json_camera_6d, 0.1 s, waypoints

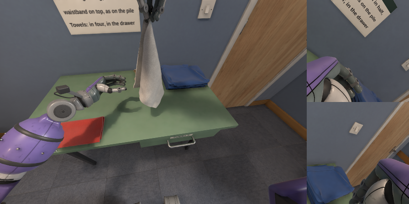R -12 -228 264, 10 58 81, 72 -61 34, 0, tips 15 40 125, 21 52 126, 4 48 126, -13 47 121. L -130 -77 436, 96 -8 26, 23 73 -64, 44, tips 15 -17 124, 21 -76 125, 4 -77 125, -12 -77 122. Base. Head -9 49. Camera 1246, 0 -66 -75
{"right": {"position": [-0.012, -0.228, 0.264], "rotation": [-0.689, -0.544, 0.479, 0.717, -0.607, 0.343], "gripper": 0.000, "thumb": [0.015, 0.040, 0.125], "index": [0.021, 0.052, 0.126], "middle": [0.004, 0.048, 0.126], "ring": [-0.013, 0.047, 0.121]}, "left": {"position": [-0.130, -0.077, 0.436], "rotation": [0.137, -0.680, -0.721, 0.235, 0.729, -0.643], "gripper": 0.044, "thumb": [0.015, -0.017, 0.124], "index": [0.021, -0.076, 0.125], "middle": [0.004, -0.077, 0.125], "ring": [-0.012, -0.077, 0.122]}, "base": [0.000, 0.000, 0.000], "head": [-0.152, 0.851]}

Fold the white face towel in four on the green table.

{"right": {"position": [-0.011, -0.227, 0.264], "rotation": [-0.699, -0.537, 0.473, 0.708, -0.614, 0.349], "gripper": 0.000, "thumb": [0.017, 0.061, 0.117], "index": [0.020, 0.040, 0.121], "middle": [0.005, 0.041, 0.123], "ring": [-0.013, 0.047, 0.121]}, "left": {"position": [-0.130, -0.077, 0.436], "rotation": [0.138, -0.680, -0.721, 0.235, 0.729, -0.643], "gripper": 0.043, "thumb": [0.015, -0.017, 0.124], "index": [0.021, -0.076, 0.125], "middle": [0.004, -0.077, 0.125], "ring": [-0.012, -0.077, 0.122]}, "base": [0.000, 0.000, 0.000], "head": [-0.165, 0.851]}
